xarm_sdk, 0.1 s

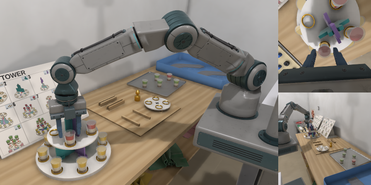R 532 467 150, 1 -1 -100, -60 -80 0, 48. Camera 30 962 630, 41 -81 -43, -88 -47 6
arm.set_servo_cartesian([532.2, 467.0, 149.7, 179.9, -0.8, -37.1])
arm.set_gripper_position(370)

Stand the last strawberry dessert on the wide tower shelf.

arm.set_servo_cartesian([519.2, 450.2, 187.5, 180.0, -0.8, -37.1])
